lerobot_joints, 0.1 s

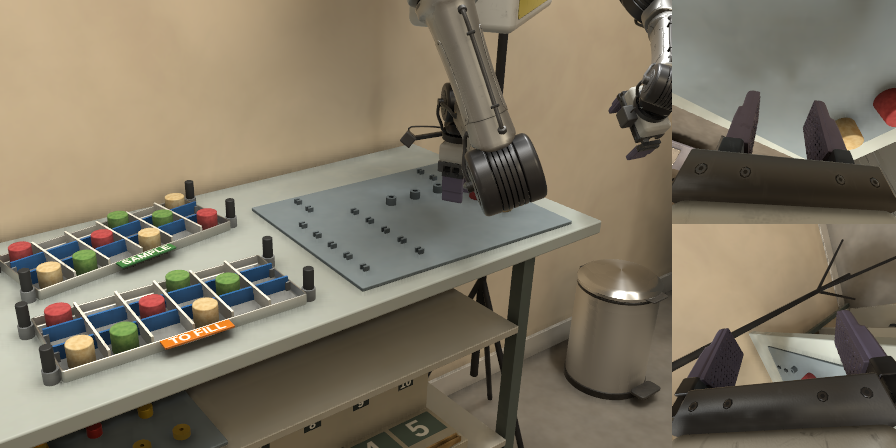R joints -62 34 -77 108 -75 -115 57, -250 -230 159, 37 -62 -69, -49 50 -71, 94. L joints -30 16 -64 127 -21 -98 59, 20 25 78, 0 0 -100, -2 -100 0, 46. Torso joints 560. Base. Camera -371 1382 644, 39 -82 -42, -90 -43 0
{"right_j1.pos": -61.8, "right_j2.pos": 34.2, "right_j3.pos": -77.0, "right_j4.pos": 107.9, "right_j5.pos": -75.0, "right_j6.pos": -114.5, "right_j7.pos": 56.9, "right_grip.pos": 100, "left_j1.pos": -30.3, "left_j2.pos": 16.5, "left_j3.pos": -63.9, "left_j4.pos": 126.6, "left_j5.pos": -20.7, "left_j6.pos": -98.0, "left_j7.pos": 59.1, "left_grip.pos": 49, "t1.pos": 560.3, "forward.pos": 0.0, "left.pos": 0.0, "turn_left.pos": 0.0}

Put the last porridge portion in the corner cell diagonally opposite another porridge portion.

{"right_j1.pos": -61.8, "right_j2.pos": 34.3, "right_j3.pos": -77.0, "right_j4.pos": 108.0, "right_j5.pos": -75.0, "right_j6.pos": -114.5, "right_j7.pos": 57.0, "right_grip.pos": 100, "left_j1.pos": -31.8, "left_j2.pos": 9.5, "left_j3.pos": -69.1, "left_j4.pos": 119.5, "left_j5.pos": -26.6, "left_j6.pos": -97.6, "left_j7.pos": 61.9, "left_grip.pos": 49, "t1.pos": 560.1, "forward.pos": 0.0, "left.pos": 0.0, "turn_left.pos": 0.0}
